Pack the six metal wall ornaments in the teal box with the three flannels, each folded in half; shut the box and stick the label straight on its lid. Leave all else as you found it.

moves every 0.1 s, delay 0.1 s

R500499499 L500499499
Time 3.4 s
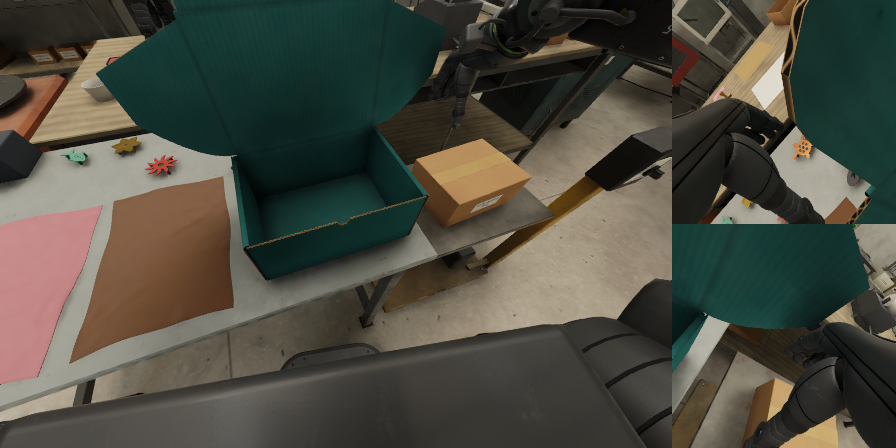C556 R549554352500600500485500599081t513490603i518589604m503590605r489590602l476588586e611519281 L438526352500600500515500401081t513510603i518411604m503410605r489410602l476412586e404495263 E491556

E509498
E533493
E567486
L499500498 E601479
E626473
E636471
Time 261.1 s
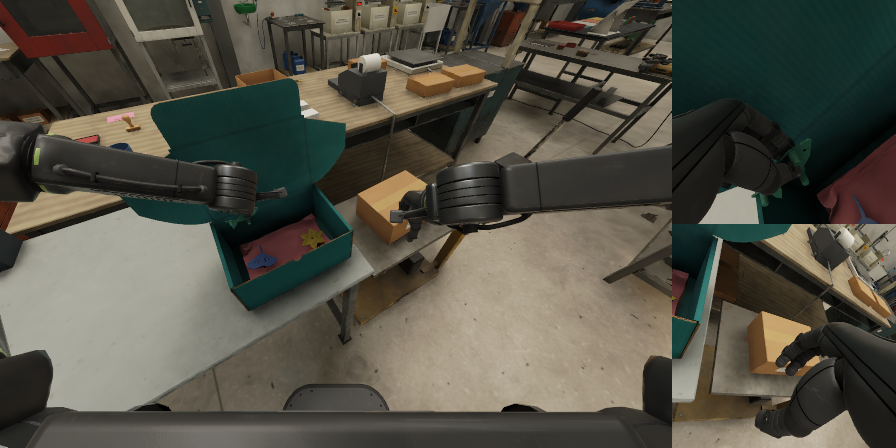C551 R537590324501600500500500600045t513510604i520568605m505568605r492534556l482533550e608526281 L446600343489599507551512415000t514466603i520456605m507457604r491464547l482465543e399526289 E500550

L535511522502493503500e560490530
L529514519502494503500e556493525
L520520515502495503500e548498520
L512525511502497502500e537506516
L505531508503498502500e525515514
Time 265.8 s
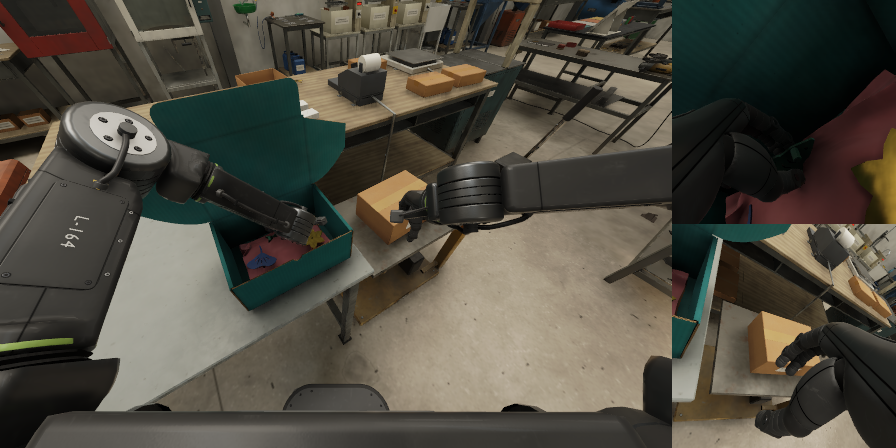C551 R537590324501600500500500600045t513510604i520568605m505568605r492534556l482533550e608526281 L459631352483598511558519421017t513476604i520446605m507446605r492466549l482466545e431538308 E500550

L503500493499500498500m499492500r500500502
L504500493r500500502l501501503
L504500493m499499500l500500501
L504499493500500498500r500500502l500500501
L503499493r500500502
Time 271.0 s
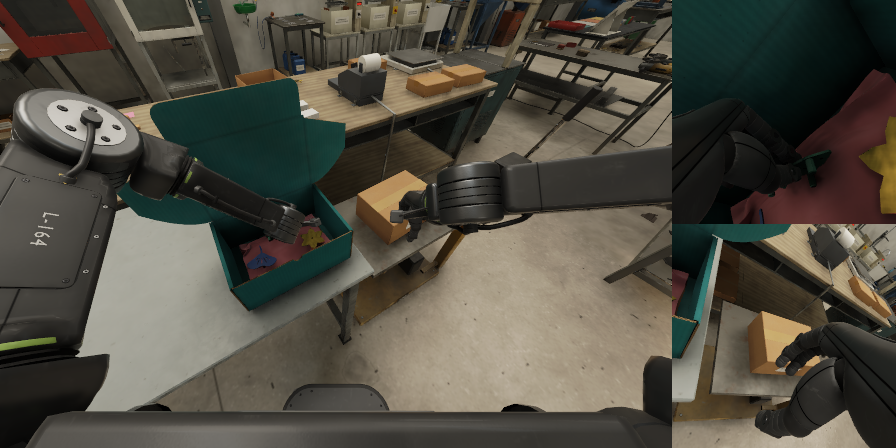C551 R537590324501600500500500600045t513510604i520568605m505568605r492534556l482533550e608526281 L459628351487599509547514413000t512469605i520461605m505456605r492466550l482467545e426534306 E500550

hold
hold
L500498499t503483493i498507497m500507497r500499499l500499499
L500496499t503481492i498509496m500508496
L500493499
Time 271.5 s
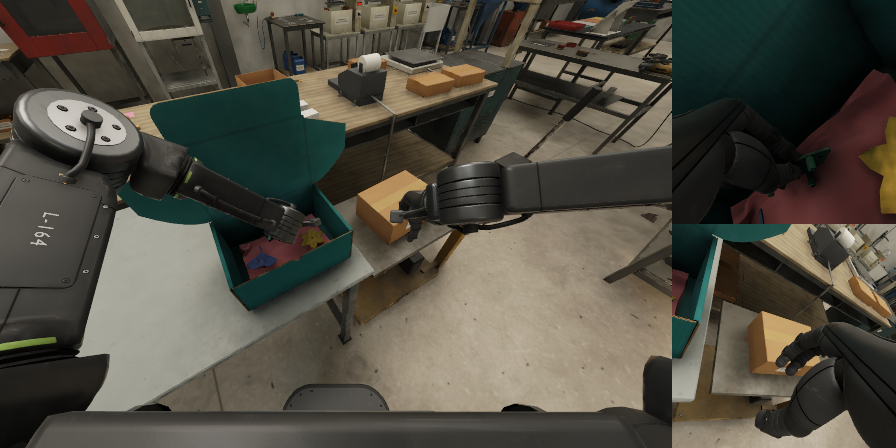C551 R537590324501600500500500600045t513510604i520568605m505568605r492534556l482533550e608526281 L459628351487599509547514413000t512467604i521459605m506456605r492466548l482466544e426534306 E500550

L500491498r499499499l500499499
L500488498500501500500
L501487498500503500500
L501489497501505500500
L501491497501508500500e490497496
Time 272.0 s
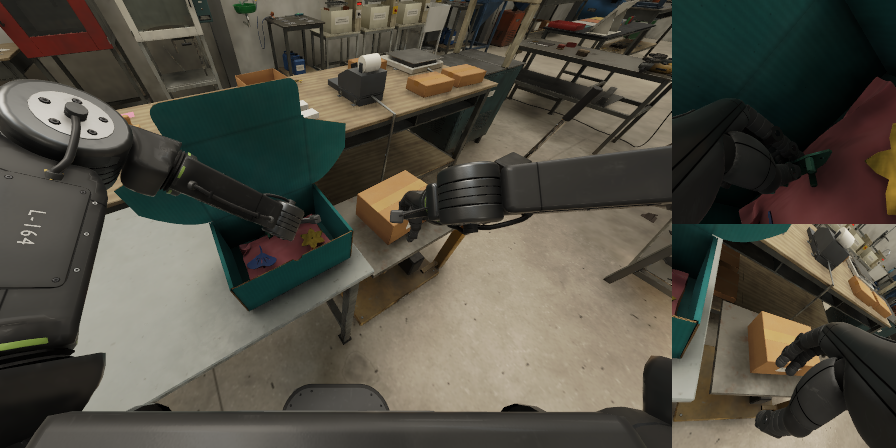C551 R537590324501600500500500600045t513510604i520568605m505568605r492534556l482533550e608526281 L459624350487599509545514412000t512467604i522460605m507456605r491465547l482465543e425531305 E500550

L501494497502512499500e483503495
L502496497502515499500e477510494
L502498497502517499500t504481492m498509495r500499499e472513492
L502499497502518499500e471516491
L502499497503519499500e471518490
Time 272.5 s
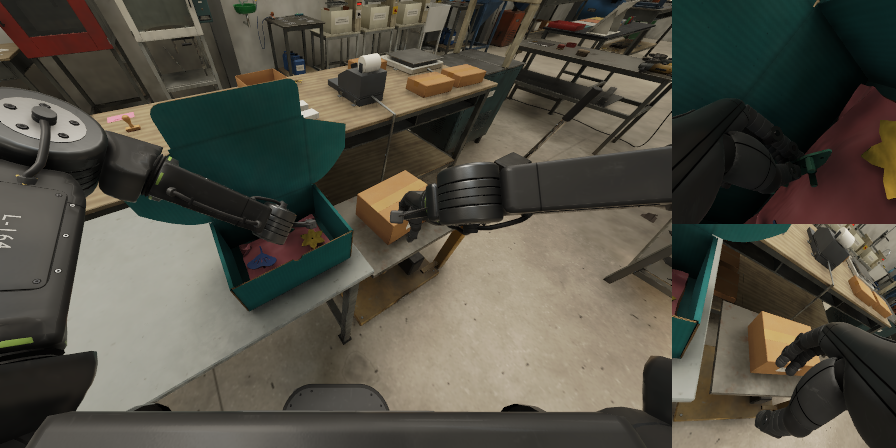C551 R537590324501600500500500600045t513510604i520568605m505568605r492534556l482533550e608526281 L460623350490599514528516405000t513467604i522460605m507456605r491464547l482465543e416534303 E500550

L502500496503519499500e471517489
L502499497503519499500e470518487
L502500497503519499500e473518487
L502499497503519500500e474519486
L502500497503519500500e474518485
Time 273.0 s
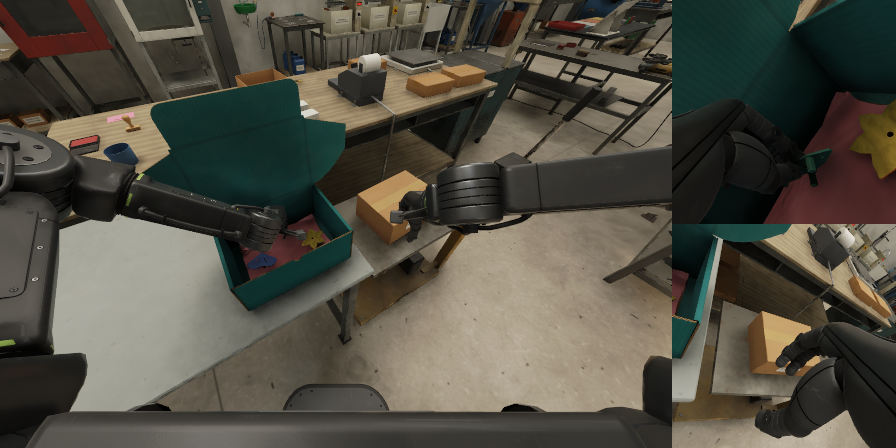C551 R537590324501600500500500600045t513510604i520568605m505568605r492534556l482533550e608526281 L461623349495598519506519402000t513467604i522460605m507456605r491464547l482465543e407539299 E500550

L502500497503519499500e475519484
L502499497503519499500e476519483
L502500497503519499500t505481492i495509496e477517483
L502499497503519499500e479517483
L502499497503519499500
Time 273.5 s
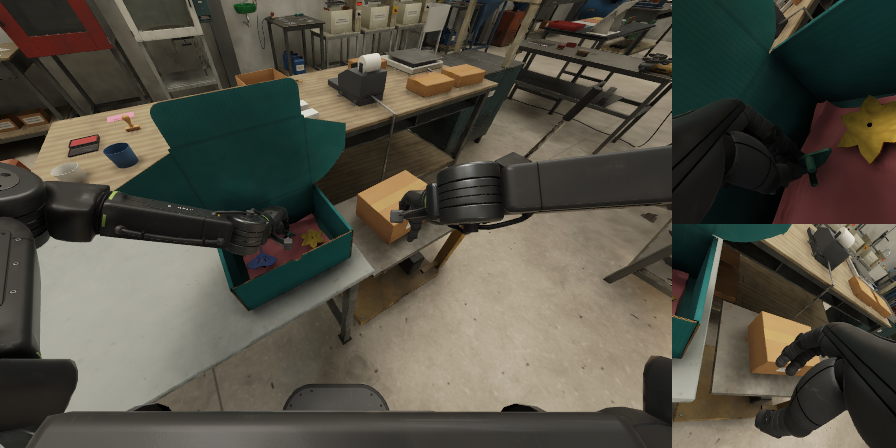C551 R537590324501600500500500600045t513510604i520568605m505568605r492534556l482533550e608526281 L462623348501597523479523405000t513467604i522460605m507456605r491464547l482465543e396547292 E500550

L502499497503519499500e485510486
L502499497503519499500
L502500497503518499500
L502499498503518499500
L502500497502518499500
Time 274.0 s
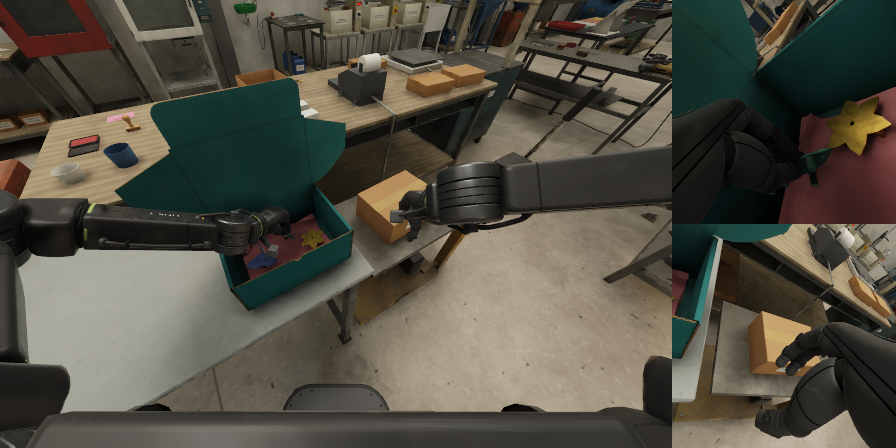C551 R537590324501600500500500600045t513510604i520568605m505568605r492534556l482533550e608526281 L463623348508596526456527414000t514467604i522460605m507456605r491464547l482465543e391549287 E500550

L502500497502518499500
L502501497502517499500
L502503498502514500500
L501505498502510500500
L501508499501506500500
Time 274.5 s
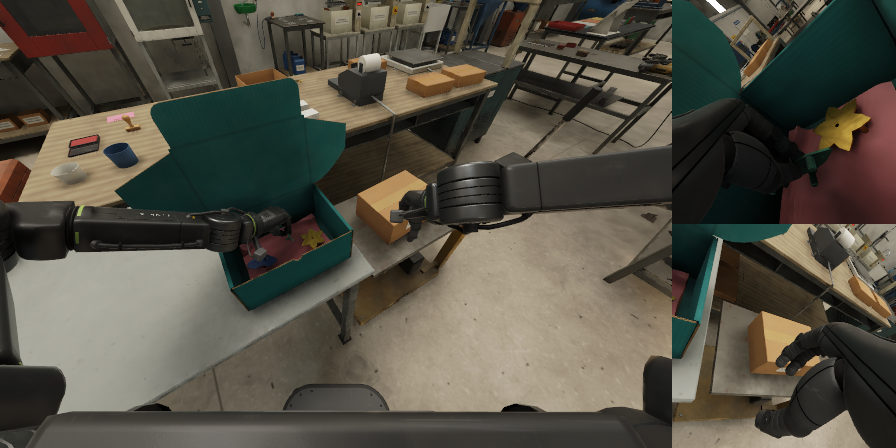C551 R537590324501600500500500600045t513510604i520568605m505568605r492534556l482533550e608526281 L464623347514596526440529425000t514467604i522460605m507456605r491464547l482465543e389549285 E500550

L501510499
L500510499
L500509499
L500507499
L500505499t505480492i494510496
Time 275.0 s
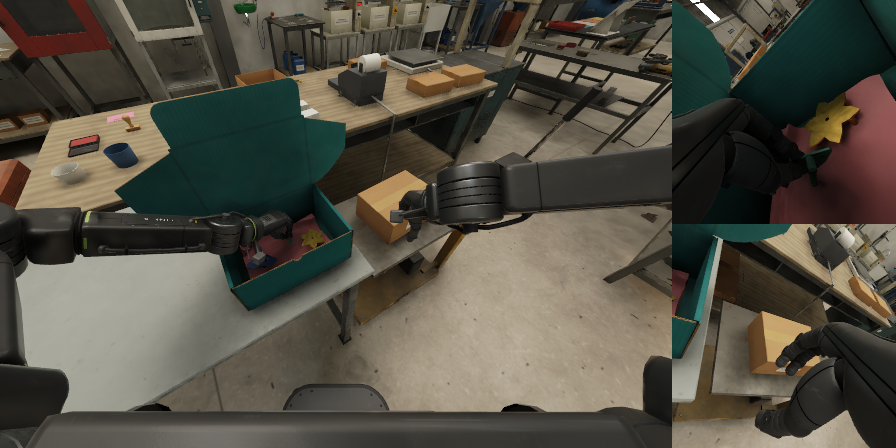C551 R537590324501600500500500600045t513510604i520568605m505568605r492534556l482533550e608526281 L464628347515595526437529428000t514467604i522460605m507456605r491464547l482465543e390553285 E500550

hold
hold
hold
L499500498t504485494i498507497m498506496
L498500497499500501500t502495498i500502499m499502499
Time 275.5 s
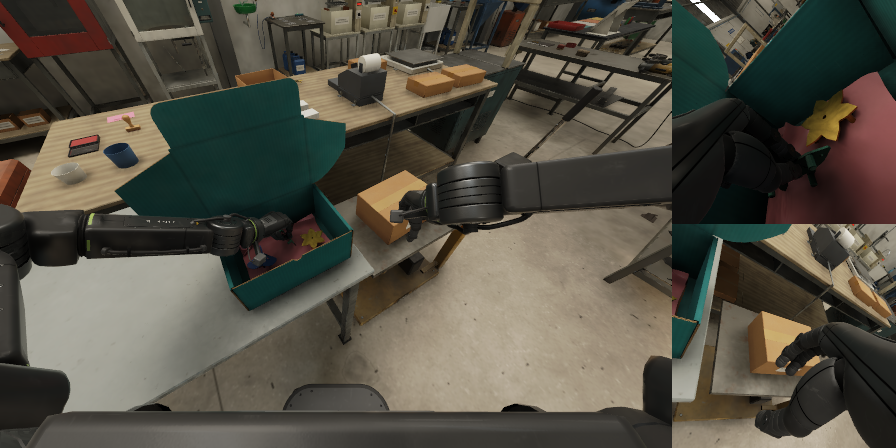C551 R537590324501600500500500600045t513510604i520568605m505568605r492534556l482533550e608526281 L464628347515595526438529428000t513467604i519459605m506457605r491464547l482465543e389553285 E500550

L497500496t500501500i500499500m500499500
L496500495498500502500t500501500i500498501m501498500
L496500494498500502500t501501500i500497501m501498500
L496500494497500502500t501501500i500496501m501498500
L496500494497500502500t501505500i500493500m500495500r500501501l500500501
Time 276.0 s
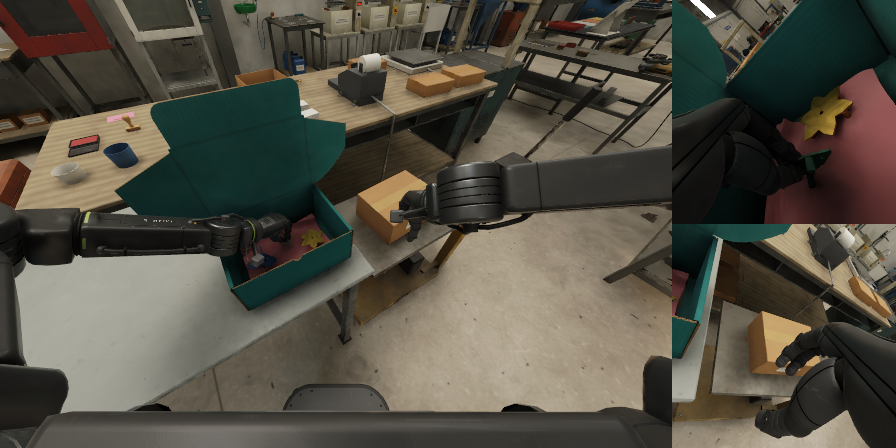C551 R537590324501600500500500600045t513510604i520568605m505568605r492534556l482533550e608526281 L463628346513596524437527427002t513470605i520457606m506454605r491464547l482465543e389552285 E500550

L495500494497500502500t500510500i500485500m500490500l501502502
L495500494498500502500t499515500i500482500m499485501r500502505l500502504
L495500493498500502500i500484500m499487501r500501504l500501503
L495500493498500502500t500506499m499492500
L495499493498500502500t500502500r500500502l501500501
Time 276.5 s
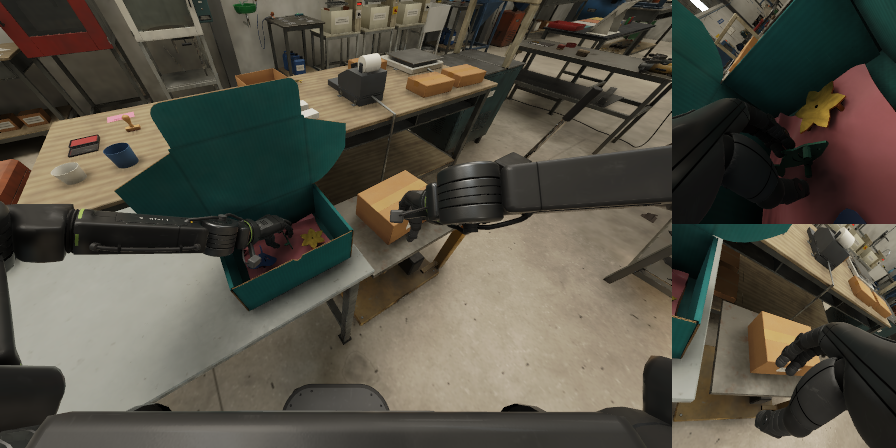C551 R537590324501600500500500600045t513510604i520568605m505568605r492534556l482533550e608526281 L461629344511597520436522426035t513485605i519437606m506437606r491466551l482467546e389549285 E500550

L495500494497500502500l501500501e498496498
L496500494497500502500r500500502l500500501
L496500494497500502500l500500501
L496499494498500503500r500500502l500500501
L495499494498500503500l500500501e498496498
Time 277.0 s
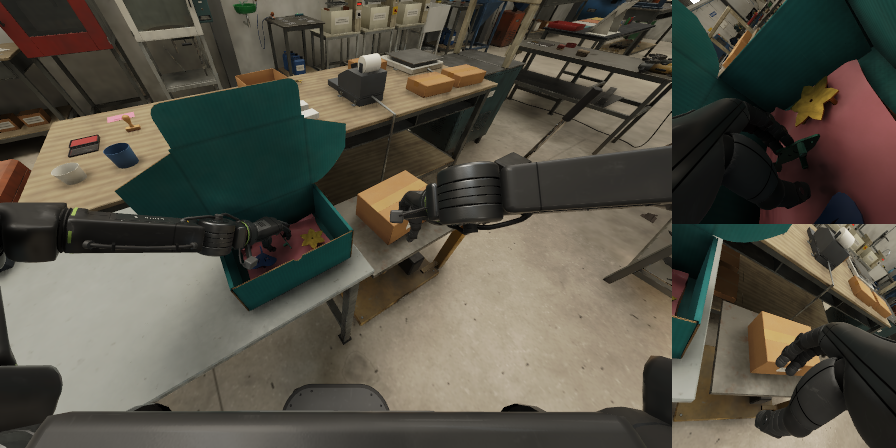C551 R537590324501600500500500600045t513510604i520568605m505568605r492534556l482533550e608526281 L459629342508598517436518426036t513485605i519436606m506436605r492466553l482467548e389548284 E500550

L495500493498500502500r500500502l500500501e499500498
L496500494498500502500l500500501e497500497
L497500495498500501500l501500501e497501497
Le499499499
L499500498
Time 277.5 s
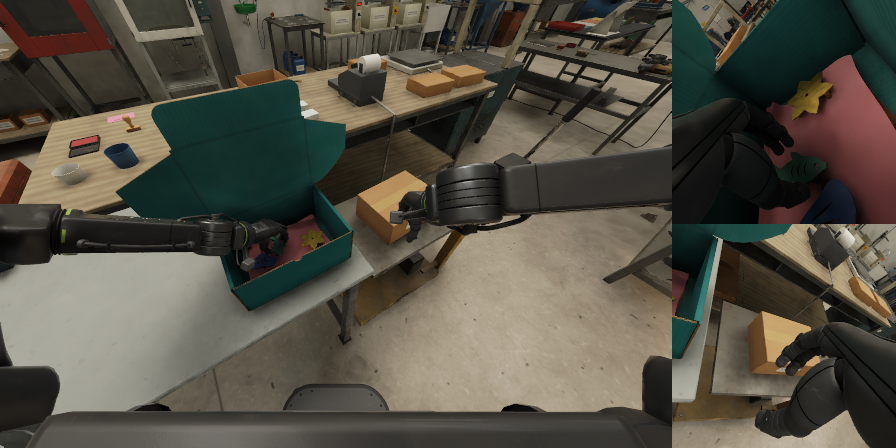C551 R537590324501600500500500600045t513510604i520568605m505568605r492534556l482533550e608527282 L458630340505599514435514425036t513485605i519436606m506436605r492466556l482467549e388548283 E500550

hold
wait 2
L500498499t500502499i501498499m500498500
R499500500 L500495498t500504499i501496499m500495500e501500500
R498500502 L501491498499500501500t500504500e498496498
R497500503 L501487498
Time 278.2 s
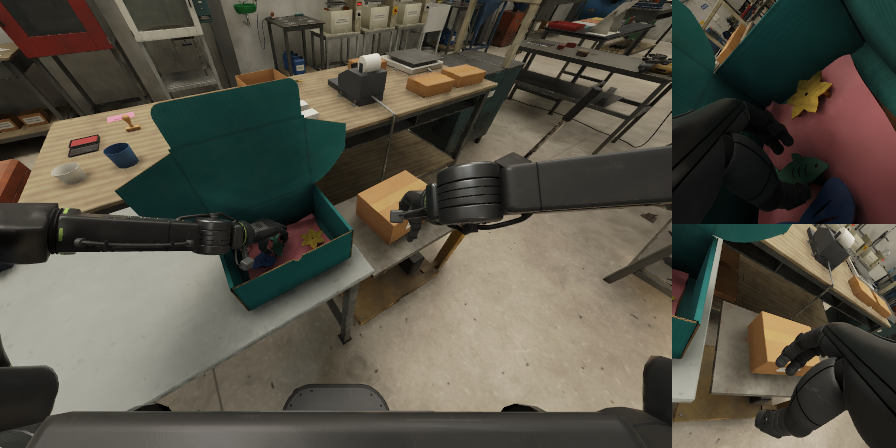C551 R537590324501600500500500600045t513510604i520568605m505568605r492534556l482533550e608526281 L457629339505599514435514425040t513487604i520435605m506435605r492466556l482467550e387547283 E500550

R496500504 L501482499498500501500e499489498
R495501505 L501480498e500488498
R495501506 L502477498497499500500e498489496
R494501506 L503475497497497500500e497491495
R494501506 L505472498497495501500e499494497
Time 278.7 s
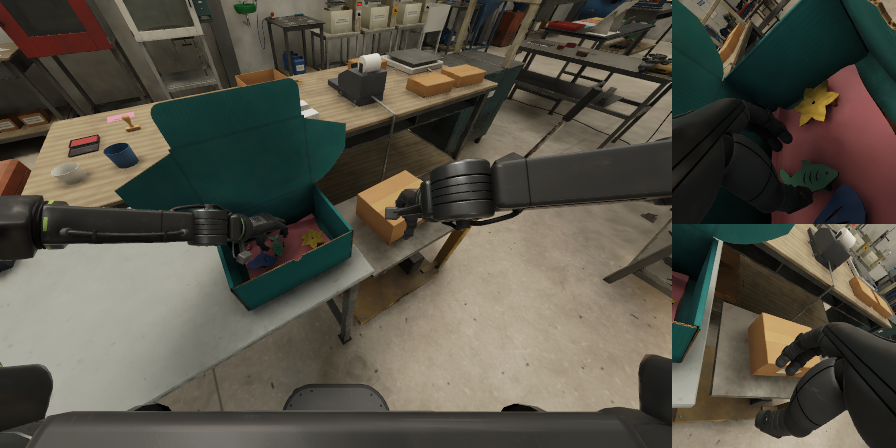C551 R535590326501600500500500600045t513510604i520568605m505568605r492534556l482533550e606526284 L458622339504599511436512424045t512490605i520432605m506432605r492466556l482467550e386543281 E500550

R494501507501500501500 L507471497496492501500e498495497
R494501507 L508469497496490501500
R494501507 L509468497496488500500
R494501507 L510469497496487500500
R494501507500500500500 L511470497496487500500
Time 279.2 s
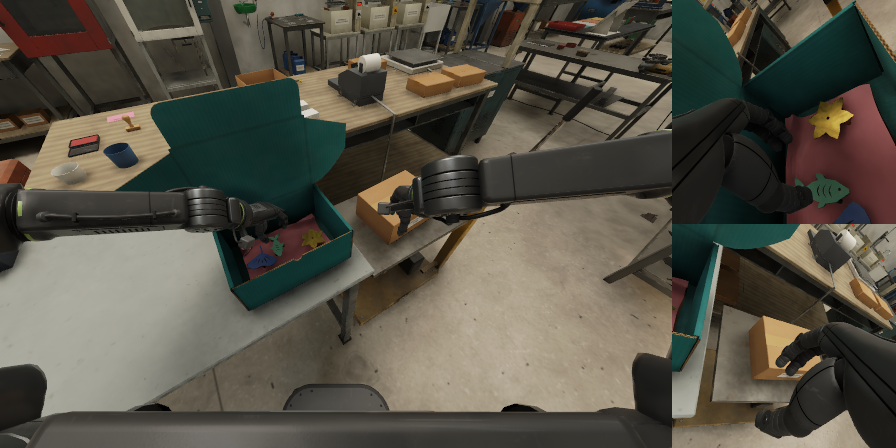C551 R533591329500600500500500600045t513510604i520568605m505568605r492534556l482533550e604526286 L460611338503600507444508418045t512490605i520432605m506432605r492466556l482467550e386541280 E500550

R494501507 L511472497497486501500
R494501507 L512475497497485501500
R495501506 L514479497498484501500
R495501506 L515482498498483500500
R495501506 L516485498499482500500
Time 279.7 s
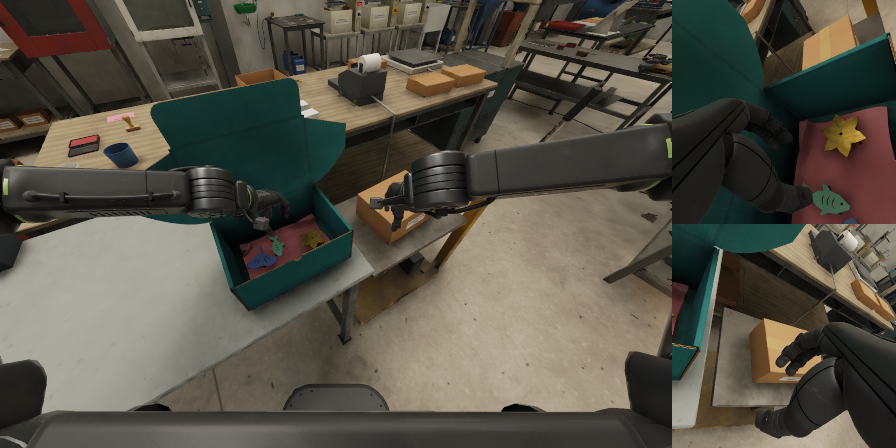C551 R530591333500600500500500600045t513510604i520568605m505568605r492534556l482533550e601526289 L465601337501600503463503407045t512490605i520432605m506432605r492466556l482467550e390535284 E500550

R495501505 L516485498499482500500e522486518
R495500505 L516486497499482500500
R495500505 L516486497499482500500
R495500505 L515487497499483500500e526483516
R495500504 L513488498499485501500
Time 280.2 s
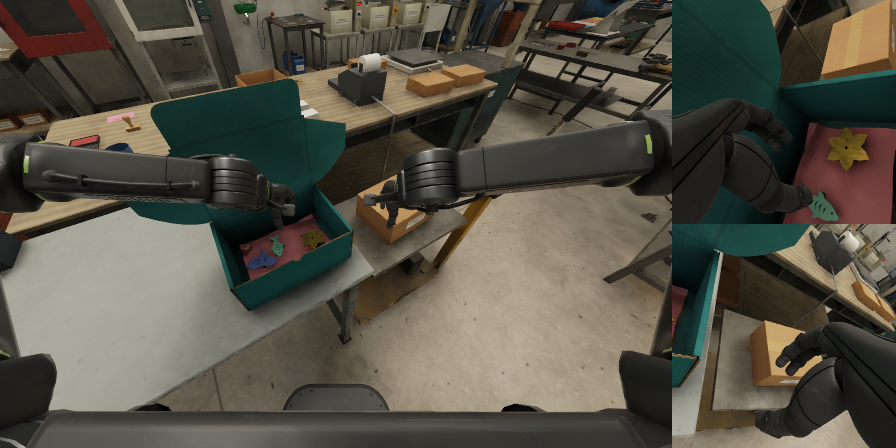C551 R528592335500600500500500600045t513510604i520568605m505568605r492534556l482533550e599526290 L470596337501600501483501401045t512490605i520432605m506432605r492466556l482467550e397531289 E500550

R496500503 L510490499499488501500
R498500502 L507493499499492501500
R499500501
L502498499500498500500
hold
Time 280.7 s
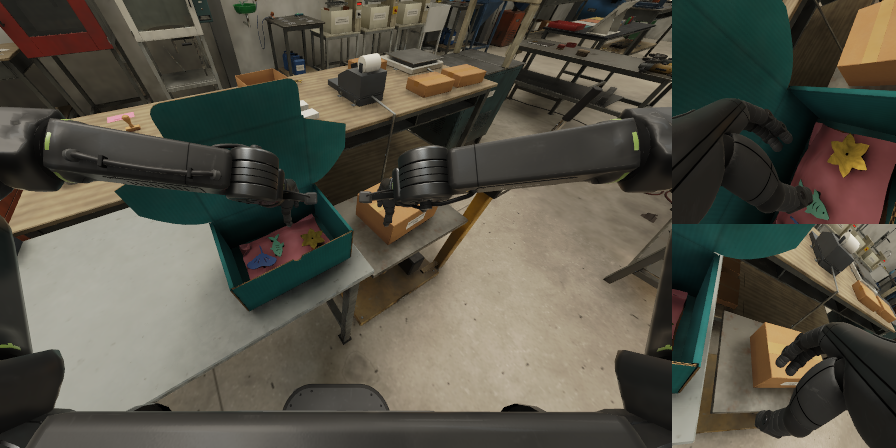C551 R527592337500600500500500600045t513510604i520568605m505568605r492534556l482533550e597526292 L474592337500600500499500400045t512490605i520432605m506432605r492466556l482467550e403526293 E500550

hold
hold
hold
B499503501
B498508503
B496514506
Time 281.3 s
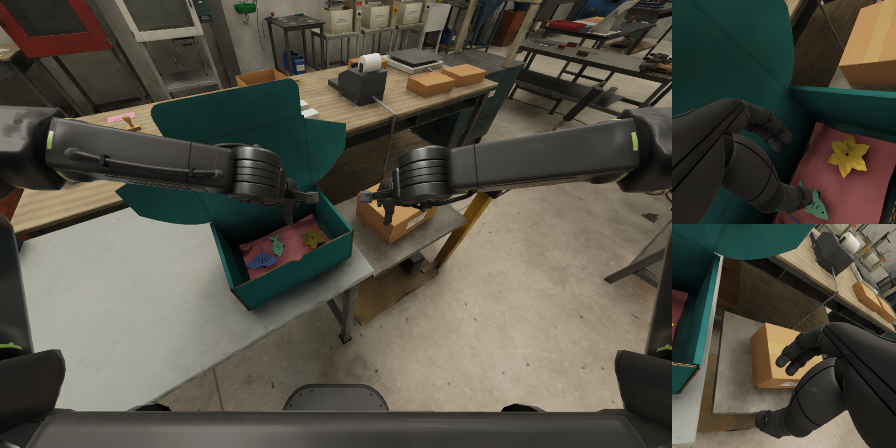C551 R527592337500600500500500600045t513510604i520568605m505568605r492534556l482533550e596526291 L474592337499600500500500400045t512490605i520432605m506432605r492466556l482467550e403526293 E500550

B494520509
L496499498 B491526511
B490532513
R498499498 B488537515
B487542517
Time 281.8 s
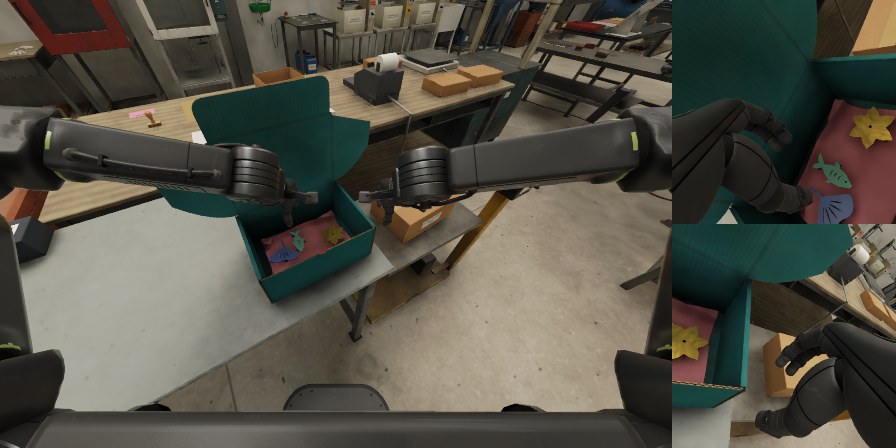C551 R527592336500600500500500600045t513510604i520568605m505568605r492534556l482533550e599526292 L474592336500600500500500400045t512490605i520432605m506432605r492466556l482467550e405526294 E500550

B485547520
B483551522
B482556523
B481559525
B480563526
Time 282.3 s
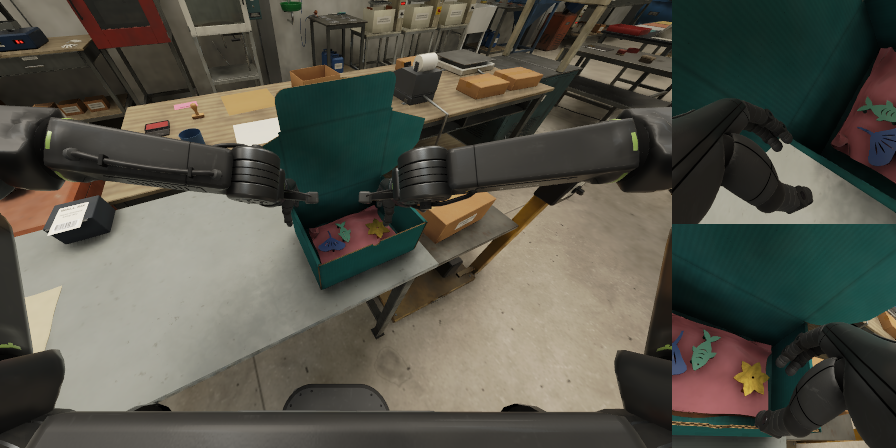C551 R527592336500600500500500600045t513510604i520568605m505568605r492534556l482533550e597526292 L474592336500600500500500400045t512490605i520432605m506432605r492466556l482467550e403526293 E500550

B478566528
B477569529
B476570530
B476572530
B476573531
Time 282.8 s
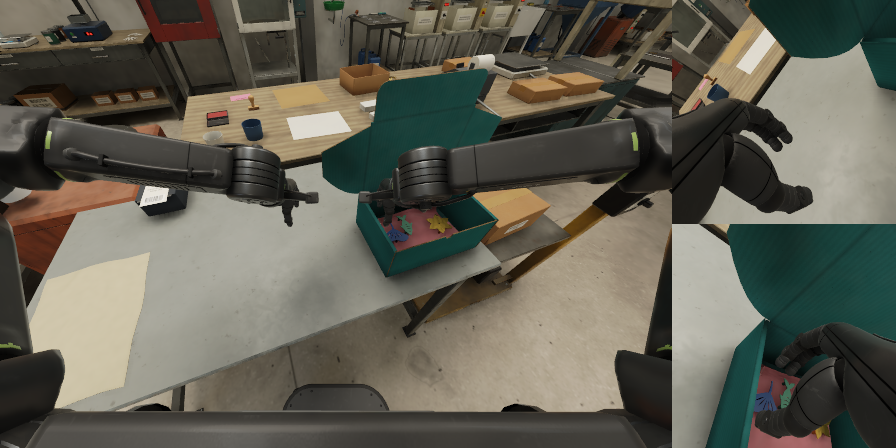C551 R527592336500600500500500600045t513510604i520568605m505568605r492534556l482533550e602526292 L474592336500600500500500400045t512490605i520432605m506432605r492466556l482467550e408526295 E500550

B475574531
B475574531
B475575531
B476574531
B476572531
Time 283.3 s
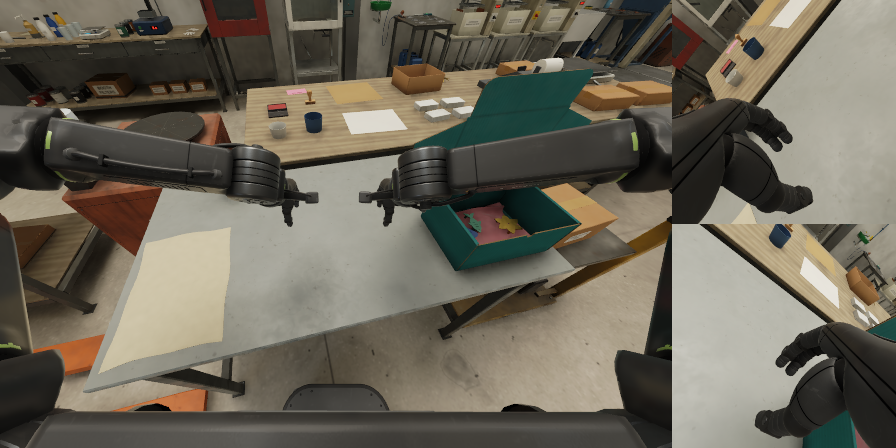C551 R527592336500600500500500600045t513510604i520568605m505568605r492534556l482533550e597526292 L474592336500600500500500400045t512490605i520432605m506432605r492466556l482467550e404526293 E500550

B477570530
B477568529
B478566527
B479563526
B481559525
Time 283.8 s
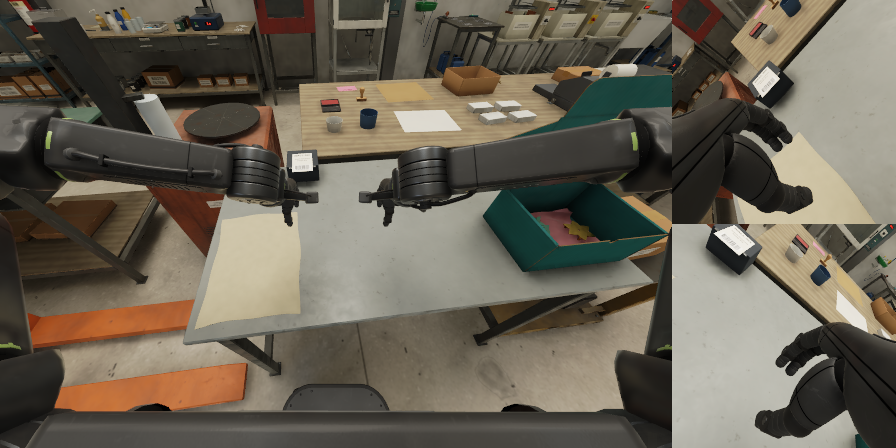C551 R527592337500600500500500600045t513510604i520568605m505568605r492534556l482533550e598526292 L474592337500600500500500400045t512490605i520432605m506432605r492466556l482467550e404526293 E500550

B482555523
B484551521
B485547519
B487542518
B488536516
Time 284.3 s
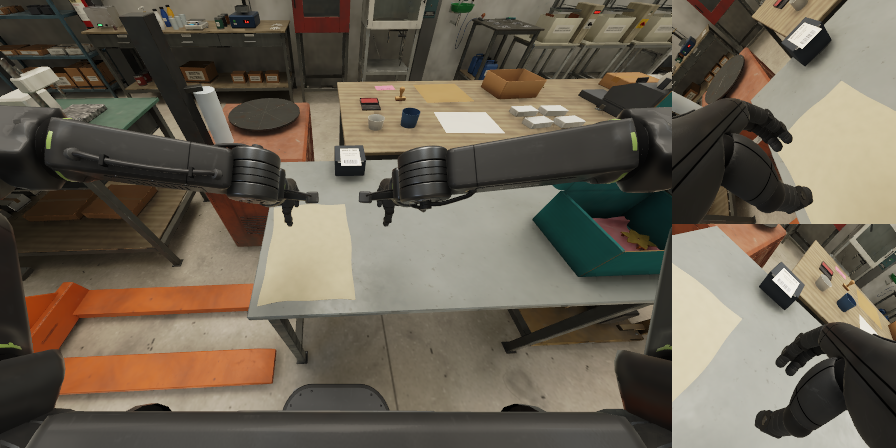C551 R527592337500600500500500600045t513510604i520568605m505568605r492534556l482533550e600526292 L474592337500600500500500400045t512490605i520432605m506432605r492466556l482467550e407527294 E500550

B490531513
B492525510
B494520508
B496514506
B497508503
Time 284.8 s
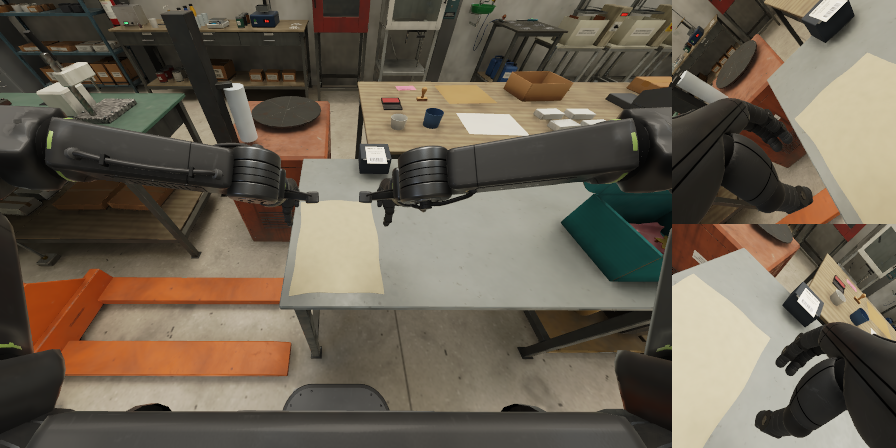C551 R527592337500600500500500600045t513510604i520568605m505568605r492534556l482533550e599526292 L474592337500600500500500400045t512490605i520432605m506432605r492466556l482467550e405527294 E500550

hold
hold
hold
hold
hold
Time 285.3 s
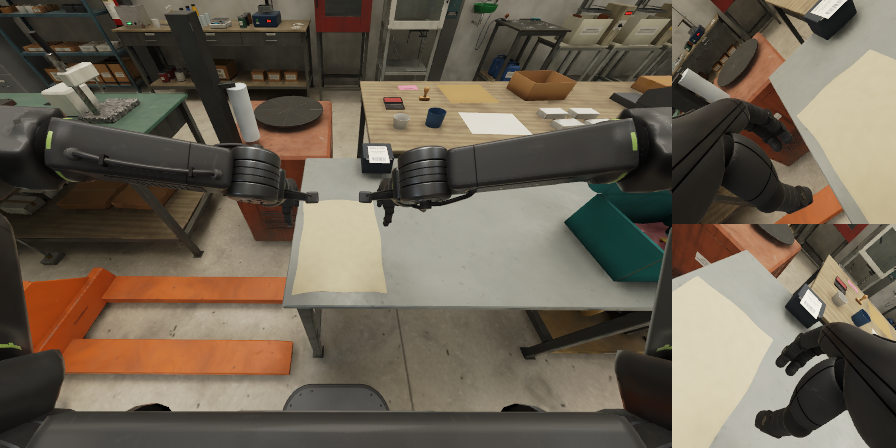C551 R527592337500600500500500600045t513510604i520568605m505568605r492534556l482533550e597526292 L474592337500600500500500400045t512490605i520432605m506432605r492466556l482467550e403526293 E500550

hold
R499502500 L500503500
R500507502 L502507502
R499515506 L504515506
R498522510 L506522510
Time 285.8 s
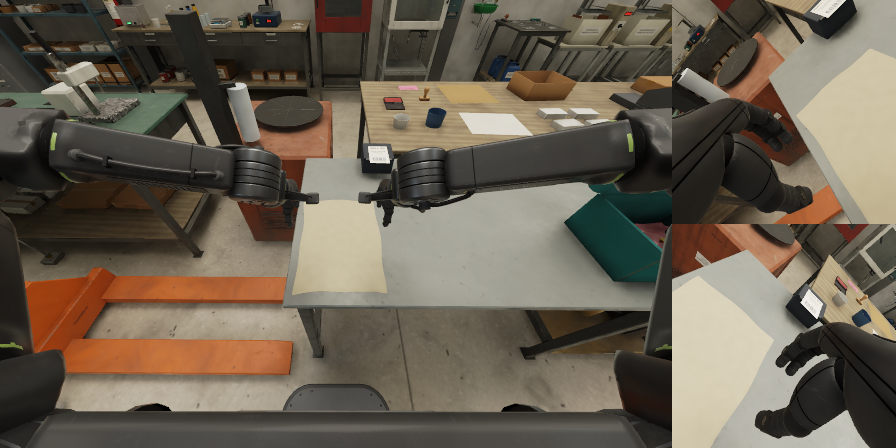C551 R527593337500600500500500600045t513510604i520568605m505568605r492534556l482533550e597527292 L474594337500600500500500400045t512490605i520432605m506432605r492466556l482467550e404527294 E500550

R497529514 L507529513500499500500
R497535516500499500500 L508534515
R497538518 L509537516e517521516
R497539518 L510539517e518522516
R497540518 L510540517e518523515
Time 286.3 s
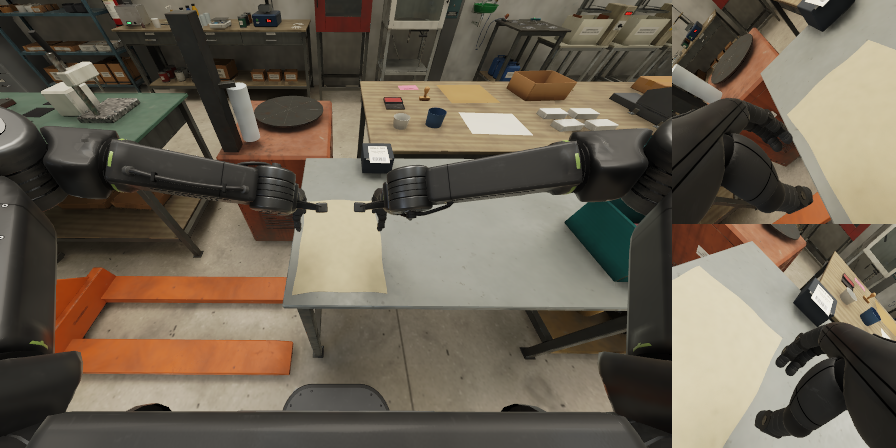C551 R526607344500600499499501600045t513510604i520568605m505568605r492534556l482533550e593535297 L478607343500600500501500400045t512490605i520432605m506432605r492466556l482467550e410535300 E500550

R497539518501499500500 L510540517501499499500e518523514
R497538516 L508539515e519526513
R497537514 L507537514e517526511
R498535511 L505534511e515525509
R499533509 L503533509e513521507
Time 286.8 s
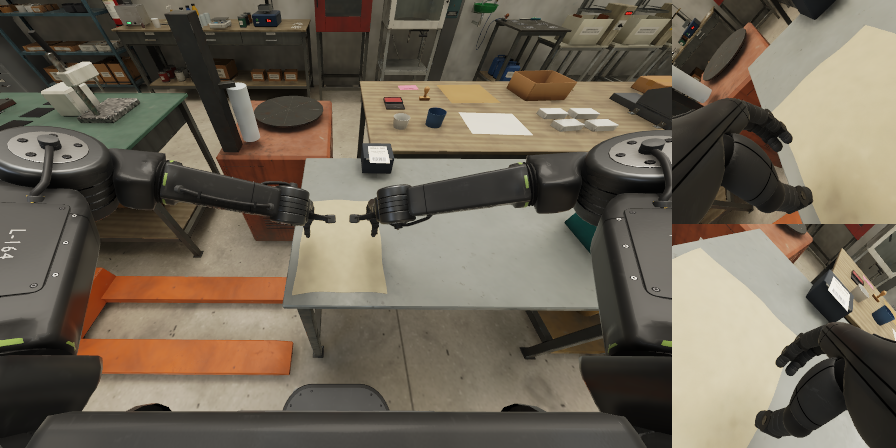C551 R524622350500600500499500600045t513510604i520568605m505568605r492534556l482533550e588544302 L481622350500600500501500400045t512490605i520432605m506432605r492466556l482467550e416544304 E500550

R500531507e495516504 L501531506e510521505
R500530505e490519506 L501529505500500500500
R500527504 L500526504
R499525503 L500524503
R499521502 L500522501
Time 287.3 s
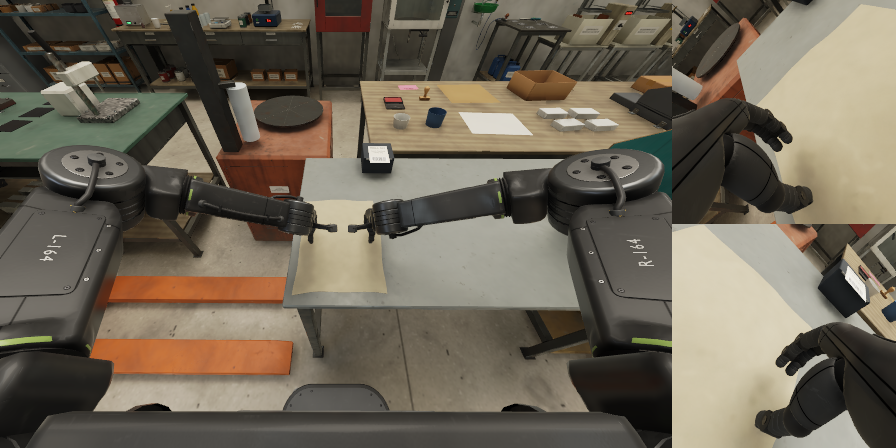C551 R524633353500600500498500600045t513510604i520568605m505568605r492534556l482533550e586549303 L481633352500600500502500400045t512490605i520432605m506432605r492466556l482467550e419550306 E500550

R500517501 L500518500
R500513500 L500514500
R500510499 L500510499
R500507499 L500507499
R500505499 L499504499
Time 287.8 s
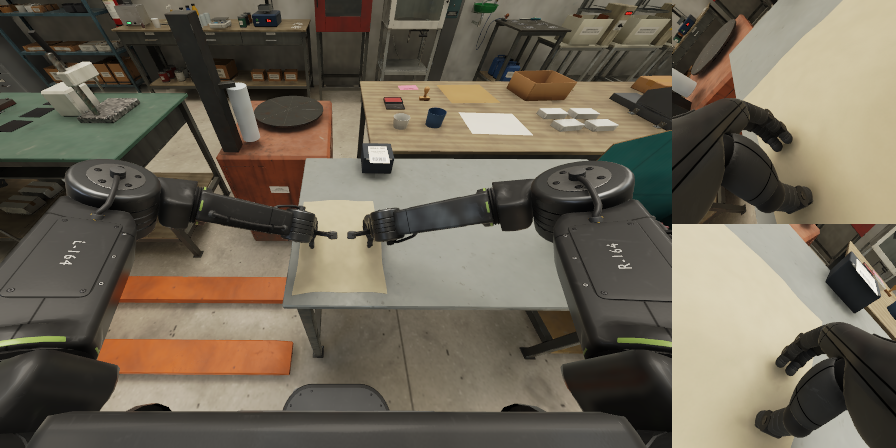C551 R524639353500600500499500600045t513510604i520568605m505568605r492534556l482533550e584554304 L481639353500600500501500400045t512490605i520432605m506432605r492466556l482467550e421555306 E500550

L499503499
hold
hold
Rt500503500i500497500m500498500 Lt500496500i500503501m500503501
Rt500506500i500495500m500495500 Lt500494500i500505501m500505501
Lm500505500
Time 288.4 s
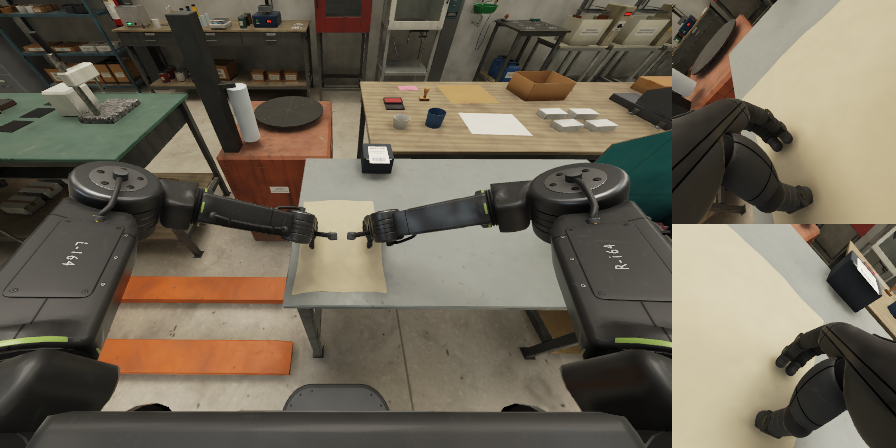C551 R524640354500600500499500600045t513510604i520568605m505568605r492534556l482533550e583555305 L481640353500600500501500400044t513489605i520433605m506432605r492466556l482467550e421556307 E500550

Ri500495500m500496500 L500502499t500495500i500506500m500505500
Rt500505500i500496500m500496500 Lt500496500i500507500m500505500
Ri500496500m500496500 Lt500496500i500507500m500505500
Rt500504500i500496500m500496500 Lt500495500i499507500m500505500
Rt500505500i500496500m500496500 Lt500495500i499508500m500505500
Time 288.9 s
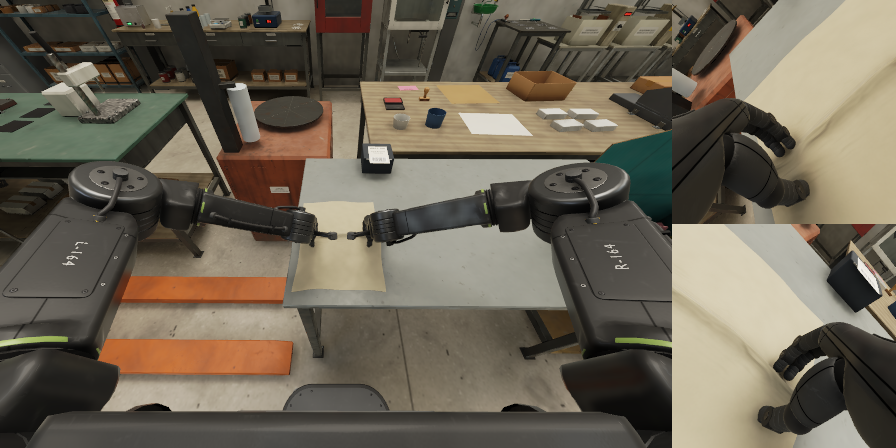C551 R524640354500600500499500600033t512515604i520560605m505561605r492534556l482533550e583555305 L481640353500600500502500400029t513482605i520441606m506440605r492466556l482467550e421556307 E500550

Ri500496500m500496500 Lt500495500i500508500m500505500
Rt500505500i500496500m500496500 Lt500495500i500508499m500505500
Rt500505500i500496500m500496500 Lt500495500i500508499m500505500
Rt500505500i500496500m500496500 Lt500495500i500507500m500505500
Rt501506500i500496500m500496500 Lt500494500i500506500m500505500
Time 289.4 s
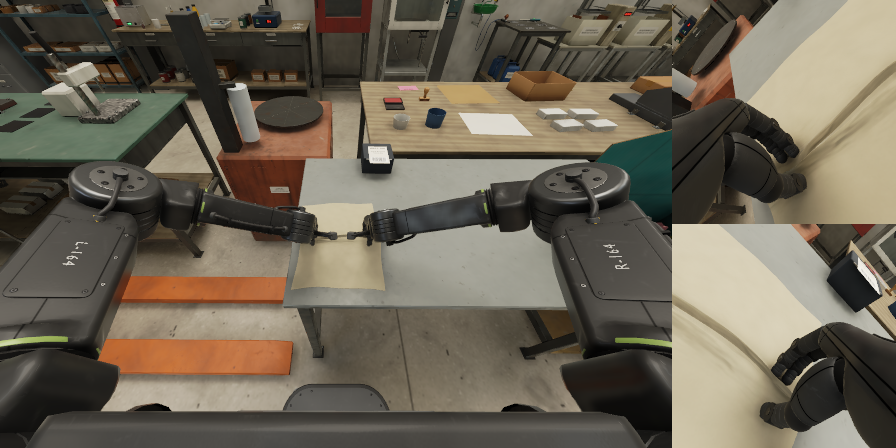C551 R524640354500600500499500600024t512519605i520555605m505555605r492534556l482533550e583555305 L481640353500600500502500400015t513477605i520451605m506447605r492466556l482467550e421556307 E500550

Rt501506500i500496500m500496500 Lt500493499i500506499m500505500
Rt500506499i500496500m500496500 Lt500493499i500507498m500506500
Rt500506499i500495500m500496500 Lt500493500m500506500
Rt500505500i500495500m500496500 Lt500494500m500505500
Rt500504500i500495500m500496500 Lt500499499m500506499
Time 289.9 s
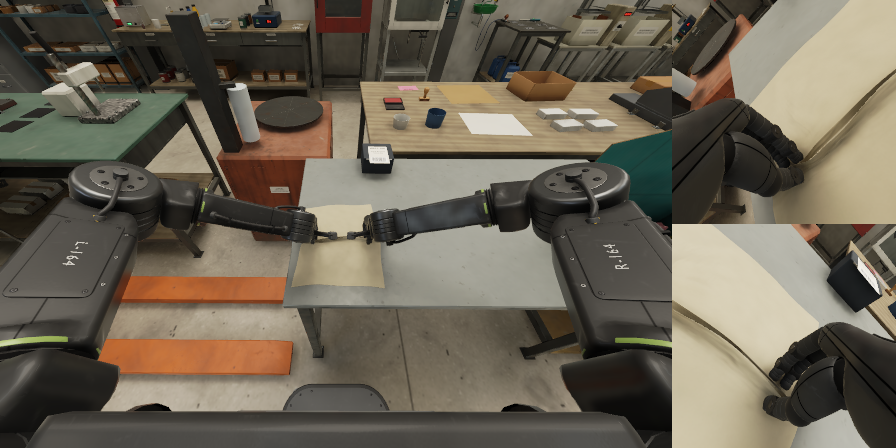C551 R524640354500600500499500600011t512526604i520549605m505549605r492534556l482533550e583555305 L481640353500600500502500400002t513472605i521459605m506455606r492466556l482467550e421556307 E500550

Rt500504500i500495500m500496500 Lt500494498i498501500m499502499
Rt500505500i500495500m500495500 Lt502478492i496507497m498509495r500500499l500500499
Ri500495499m500495500 Lt504463482i494514493m498515490r500500497l500500498
Rt500505500i500495499m500495500 Lt507455471i493520488m498520485
Rt500501500m500494500 Li493521488m499520486l501500498
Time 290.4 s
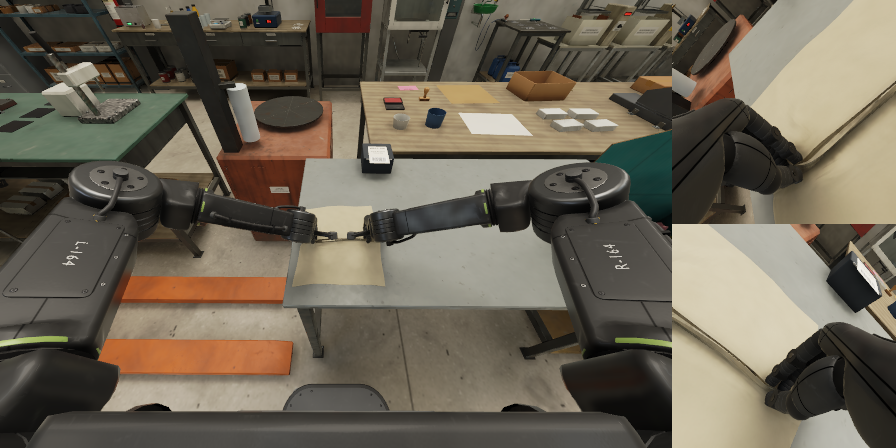C551 R524640354500600500499500600000t513529605i521542605m506543606r492534556l482533550e583555305 L481640353500600500502500400000t512469605i520459605m504458605r492466554l482467548e421556307 E500550

Rt502518494i497492497m499492496r500500499l500500499 Lr500500498l501500498
Rt504534483i493484492m497484490r500500497l500500498 Lr500500498
Rt507545471i490479488m496479485 Lr500500498l500500498
Rl501500498 Lt508459472r500500498l500500498
Rr500500498l501500498 Lr500500498
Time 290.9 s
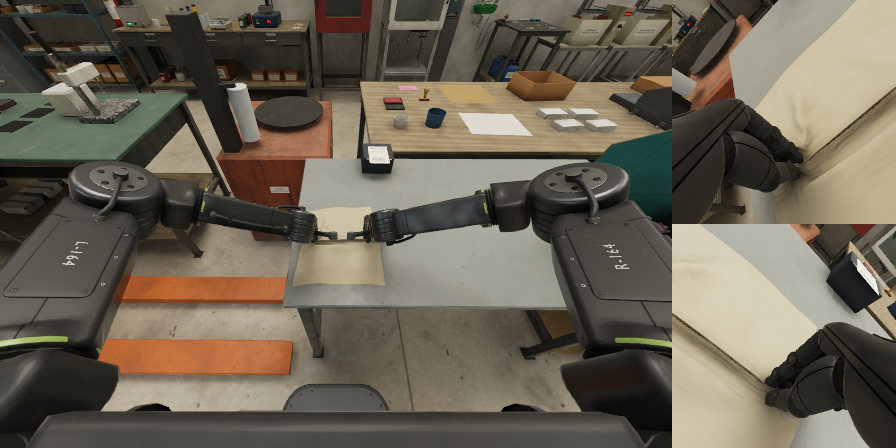C551 R524640354500600500498500600000t512531605i520540605m506542606r492534554l482533549e583555305 L482640353500600500502500400000t512467604i520459605m505458605r492466551l483467546e421556307 E500550

Rr500500498 Lr500500498l500499498
Rr500500498l500500498 Lr500499498
Rr500500498l500500498
Rr500500498 Lr500499499l500499499
Rr500500498l500500498 Lr500499499
Rr500500498
R501501498l500501499 L499501499
R501499498r500501499l500501499 L499499499r499499499
R501496498 L499495498
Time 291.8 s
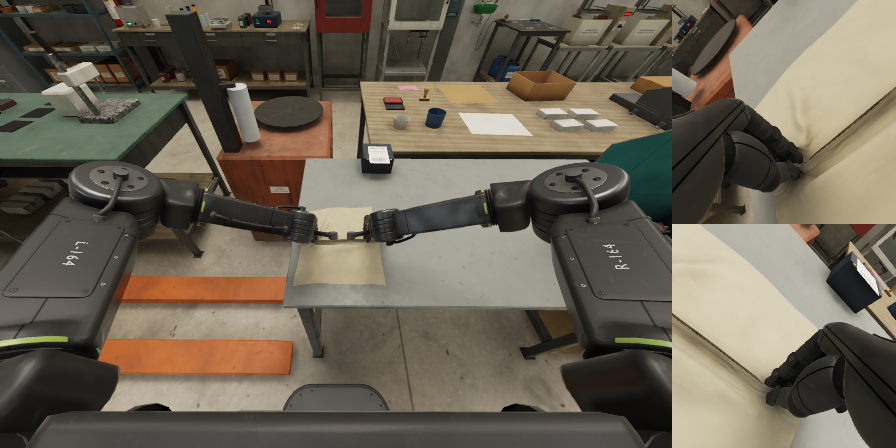C551 R524639354500600500498500600000t512531605i520539605m506542606r492534548l482534544e583555305 L482640353500600500502500400000t512467604i520459605m505458605r492465547l482465543e421556307 E500550

R501491498m497479485r499501499l500501499 L499491498
R501486498r499501499 L499486498
R501482498 L499483498
R501481498r500501499 L499481497
R501480498 L499480497e497486500
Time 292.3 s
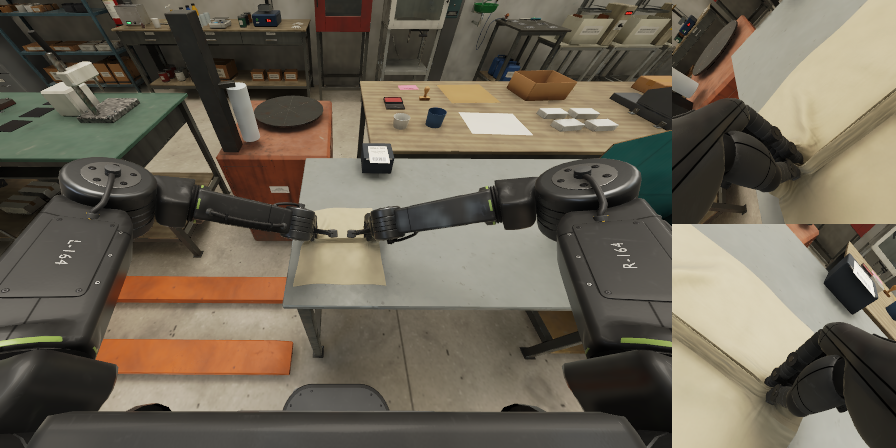C551 R524636353500600500498500600000t513532605i521539605m505540606r491535547l482535543e585552304 L481636352500600500502500400000t512467604i520459605m505458605r491464547l482465542e420553306 E500550

R501480498e503493499 L499480498e498485499
R501479497e503486498 L499479498
R501477496e503485498 L499477496
R500474494 L499474495
R500471492 L499470492
